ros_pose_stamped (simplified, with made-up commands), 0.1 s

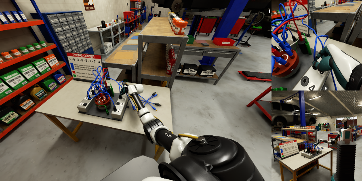R 659 -231 127, 26 60 -76, 92 -39 1, 0, tips 16 38 124, 17 56 125, 7 45 63, -10 42 56, -22 42 51. Base. Head -30 42. Camera 62 -44 725, 64 -37 -67, -50 -87 0
pose: {position: {x: 0.6594, y: -0.2307, z: 0.1274}, orientation: {x: -0.780, y: -0.521, z: -0.292, w: 0.188}}
gripper: {position: 0.0000}
thumb: {thumb_x: 0.0159, thumb_y: 0.0379, thumb_z: 0.1239}
index: {index_x: 0.0169, index_y: 0.0558, index_z: 0.1253}
middle: {middle_x: 0.0067, middle_y: 0.0446, middle_z: 0.0628}
ring: {ring_x: -0.0097, ring_y: 0.0422, ring_z: 0.0562}
little: {little_x: -0.0219, little_y: 0.0418, little_z: 0.0508}
base: {forward: 0.0000, left: 0.0000, turn_left: 0.000}
head: {pan: -0.523, tilt: 0.735}

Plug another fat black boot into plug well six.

pose: {position: {x: 0.6594, y: -0.2304, z: 0.1266}, orientation: {x: -0.780, y: -0.522, z: -0.285, w: 0.192}}
thumb: {thumb_x: 0.0214, thumb_y: 0.0798, thumb_z: 0.0980}
index: {index_x: 0.0254, index_y: 0.0151, index_z: 0.0981}
middle: {middle_x: 0.0066, middle_y: 0.0446, middle_z: 0.0627}
ring: {ring_x: -0.0098, ring_y: 0.0423, ring_z: 0.0561}
little: {little_x: -0.0216, little_y: 0.0418, little_z: 0.0507}
